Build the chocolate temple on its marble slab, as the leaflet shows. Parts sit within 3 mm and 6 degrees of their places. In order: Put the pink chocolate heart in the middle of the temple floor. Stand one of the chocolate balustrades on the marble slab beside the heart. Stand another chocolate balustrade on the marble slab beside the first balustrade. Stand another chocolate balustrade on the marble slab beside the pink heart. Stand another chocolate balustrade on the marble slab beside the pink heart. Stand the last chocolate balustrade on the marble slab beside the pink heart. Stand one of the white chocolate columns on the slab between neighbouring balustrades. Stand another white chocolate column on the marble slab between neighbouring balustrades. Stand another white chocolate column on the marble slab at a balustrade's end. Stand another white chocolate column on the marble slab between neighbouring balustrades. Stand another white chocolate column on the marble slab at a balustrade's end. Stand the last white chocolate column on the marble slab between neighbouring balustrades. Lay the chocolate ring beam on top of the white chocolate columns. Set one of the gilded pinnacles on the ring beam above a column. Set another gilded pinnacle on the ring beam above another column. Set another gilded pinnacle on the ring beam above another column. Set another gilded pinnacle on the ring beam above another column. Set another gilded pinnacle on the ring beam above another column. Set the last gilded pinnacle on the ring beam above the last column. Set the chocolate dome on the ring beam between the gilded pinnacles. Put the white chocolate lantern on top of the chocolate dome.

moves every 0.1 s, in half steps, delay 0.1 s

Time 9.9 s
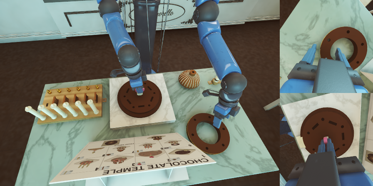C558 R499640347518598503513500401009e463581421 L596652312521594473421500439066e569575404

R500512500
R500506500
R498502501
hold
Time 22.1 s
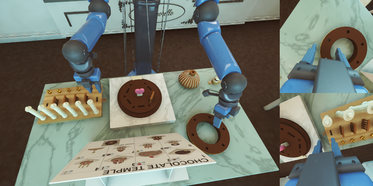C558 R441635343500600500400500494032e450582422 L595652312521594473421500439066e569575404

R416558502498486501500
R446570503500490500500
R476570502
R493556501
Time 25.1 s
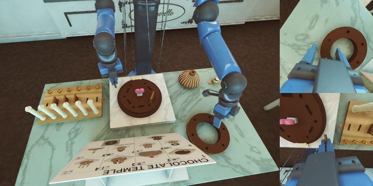C558 R475635358499600500409499458007e456585435 L595652312521594473421500439066e569575404

R603488506502482499500
R602488502500482497500
R603490496499482498500
R603494493500482500500
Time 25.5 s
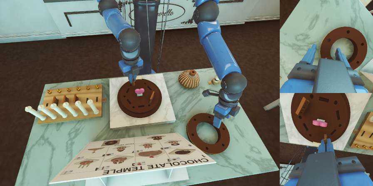C558 R495633358499600500415499448007e462583430 L596652312521594473421500439066e569575404

R593504494502484499500
R576518495500486497500
R549528496499490498500
R522528498
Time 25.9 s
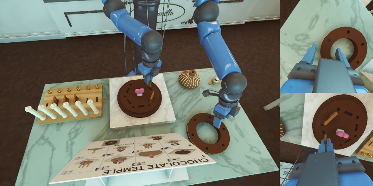C558 R512637357499600500421499439007e469581425 L596652312521594473421500439066e569575404

R506520501
R498508501
R497502500
hold
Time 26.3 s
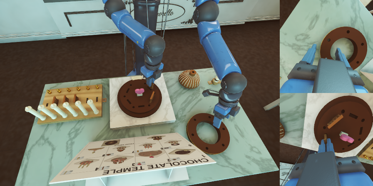C558 R512639357500600500421500439007e469581425 L595652312521594473421500439066e569575404

hold
hold
R500506500
R500514500502500499500
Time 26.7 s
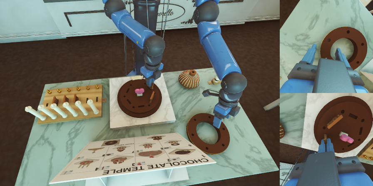C558 R512640357500600500421500439007e469581425 L596652312521594473421500439066e569575404

R500518500
R499518498500500500500
R500516500
R500512500
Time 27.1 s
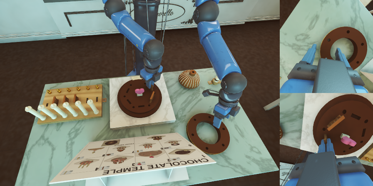C558 R512644357500600501421500439007e469581424 L596652312521594473421500439066e569575404

R500508500
hold
hold
R500502500500500500525
hold
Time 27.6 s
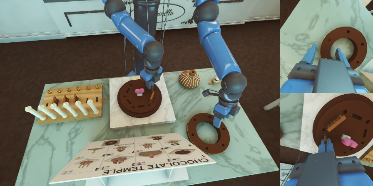C558 R512644357500600500421500439007e469581424 L596652312521594473421500439066e569575404

hold
hold
hold
R500498500
hold
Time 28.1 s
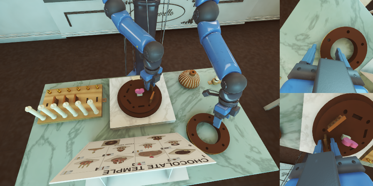C558 R512645357500600500421500439032e469581424 L596652312521594473421500439066e569575404

hold
hold
hold
R500486500
R497470500
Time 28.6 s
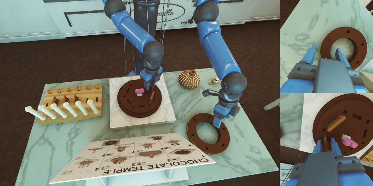C558 R512644357500600500421500439032e469581424 L596652312521594473421500439066e569575404

R486454499500502500500
R469444497501504502500
R440452493501510502500
R412472487500514500500
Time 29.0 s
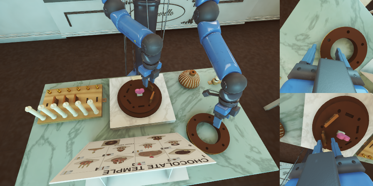C558 R507634356500600500419500441032e466582425 L596652312521594473421500439066e569575404

R398492486500516500500
R394504484500516500500
R394508484500516500500
R394510484500516503500
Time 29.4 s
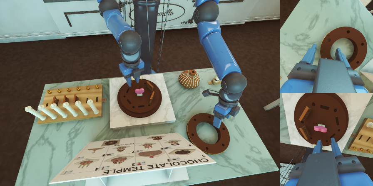C558 R485632352501600500413501451032e459583428 L595652312521594473421500439066e569575404

R394510484500516503500
R395510485500518500500
R392510485500518500500
R392510485500516503500
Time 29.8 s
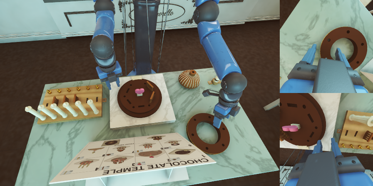C558 R458635349501600501407501464032e454583428 L596652312521594473421500439066e569575404

R394510484500516503500
R395510483500516503500
R395512483498516501500
R395516483498516501500
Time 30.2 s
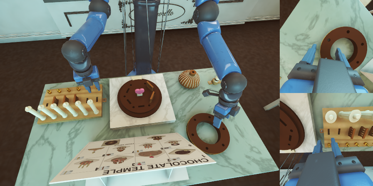C558 R438637345500600500403501474032e449582423 L596652312521594473421500439066e569575404

R399530484498516501500
R409542487500514503500
R440554493501510502500
R471560496
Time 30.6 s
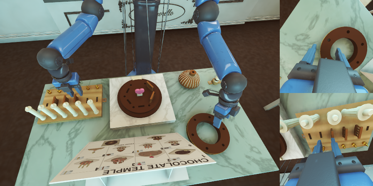C558 R417644342500600500401500485032e442579417 L595652312521594473421500439066e569575404

R490550498498502501500
R499534498
R502518499
hold
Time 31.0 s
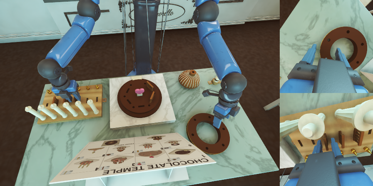C558 R415655342500600500401500487032e441578415 L596652312521594473421500439066e569575404

hold
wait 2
R501500502500500500474
hold
hold
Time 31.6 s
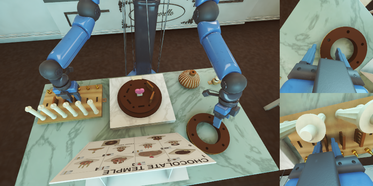C558 R415655342500600500401500487032e441578415 L596652312521594473421500439066e569575404

hold
hold
hold
R500492500
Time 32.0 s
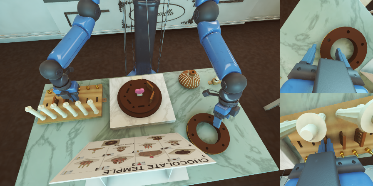C558 R415655342500600500401500487007e441578415 L596652312521594473421500439066e569575404

R500480500500500500497
R508466501500496500500
R523456502500488500500
R542456504500478500500
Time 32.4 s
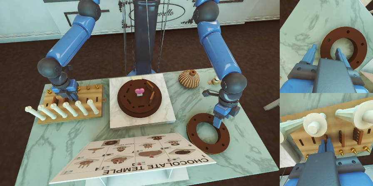C558 R416649342500600500401500484007e443579417 L595652312521594473421500439066e569575404

R559466506500470500500
R569476505500466500500
R572484506502464499500
R571488504502464499500
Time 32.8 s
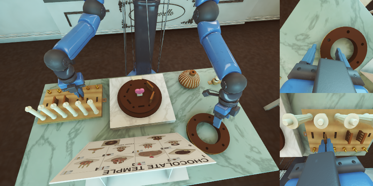C558 R432642343500600500409500459007e448581421 L596652312521594473421500439066e569575404

R571490504500464500500
R571488501500464500500
R570488500500464500500
R570490500502462499500
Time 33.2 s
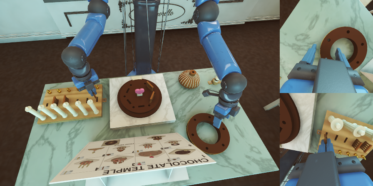C558 R447640343499600500424499436007e452582423 L596652312521594473421500439066e569575404

R570488497502462499500
R570488491499464498500
R569488490499464498500
R569488487500464500500
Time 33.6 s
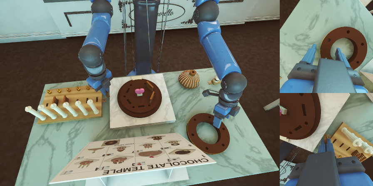C558 R463637342500600500445500416007e456582422 L596652312521594473421500439066e569575404

R568488485500464500500
R568488483502464499500
R567488481502464499500
R568488478499464498500
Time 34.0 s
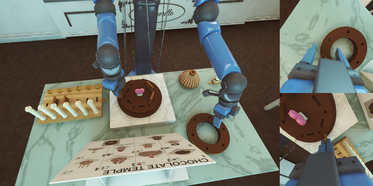C558 R476635339499600500467500406007e461579416 L596652312521594473421500439066e569575404

R566490477499464498500
R565490475500464500500
R567494474500464500500
R563504476499466498500
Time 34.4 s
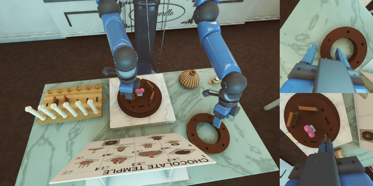C558 R491633334499600500494500400007e467575409 L596652312521594473421500439066e569575404

R553516480499472498500
R535522486500480500500
R516526494
R504522499
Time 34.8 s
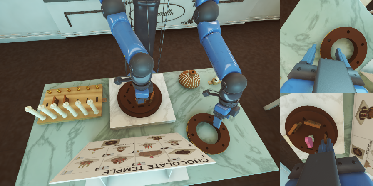C558 R501638330499600500513500401007e472571404 L596652312521594473421500439066e569575404

R500510500499500498500
hold
hold
hold
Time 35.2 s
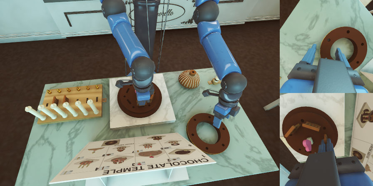C558 R501639330500600500513500401007e472571404 L596652312521594473421500439066e569575404

hold
R498506501
R498514501
R498518501
R500516500
